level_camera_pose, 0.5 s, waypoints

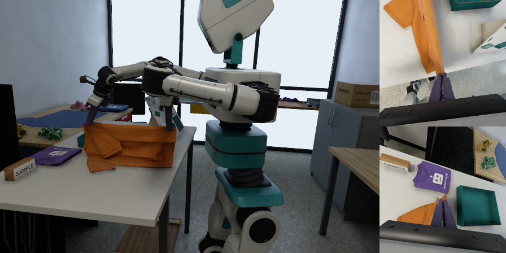R -447 304 1215, -44 85 29, 13 -25 96, 4. L -79 307 1186, 3 96 27, 13 -27 96, 4. Base. Camera 480, 1 24 97, 100 -4 0
R388576554456585529513475596004 L480577547503596527513473596004 B500500500

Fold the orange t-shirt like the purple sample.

R386583544456585528513475596000 L478584537503596526513473596000
